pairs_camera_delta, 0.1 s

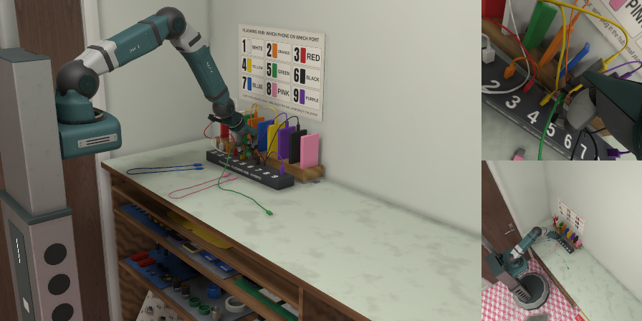R 26 -23 2172, 2 92 38, 78 -25 57, 4, tips 18 33 106, 22 59 109, 7 45 62. Base. Camera 732, -1 -95 -32

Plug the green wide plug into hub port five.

position x=+0 y=+9 z=+2 rotation rx=+0.1 ry=-0.1 rz=+0.0 grip=-4 thumb thumb_x=+1 thumb_y=+14 thumb_z=-7 index index_x=-1 index_y=-13 index_z=-8 middle middle_x=+0 middle_y=+0 middle_z=+0 | base forward=+0 left=+0 turn_left=+0.0
